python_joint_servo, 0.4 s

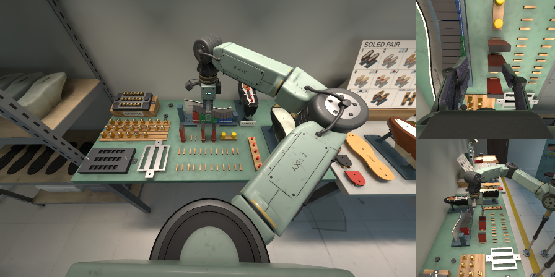R joints 52 106 -79 102 -73 96 -39, 713 11 147, 1 0 -100, -100 -3 -1, 63. Torso joints 618. Base. Head 1 50. Camera 233 1 543, 64 1 -77, 2 -100 0
arm.servo_j([0.908, 1.844, -1.387, 1.776, -1.270, 1.682, -0.687])
arm.gripper.move(0.063)
torso.move(0.618)
base.move(0.000, 0.000, 0.000)
head.move(0.020, 0.878)

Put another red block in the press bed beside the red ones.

arm.servo_j([1.019, 1.810, -1.389, 1.902, -1.284, 1.658, -0.680])
